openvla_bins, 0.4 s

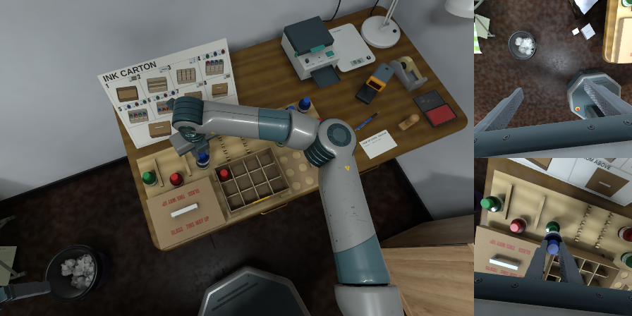R -112 -15 875, -1 32 95, 85 -50 18, 24. L -496 324 618, -1 33 95, 88 -45 16, 128. Base. Camera 993, 1 -32 -95

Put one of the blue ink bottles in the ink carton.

193 138 128 128 135 150 2 128 128 128 128 128 128 255 128 128 128
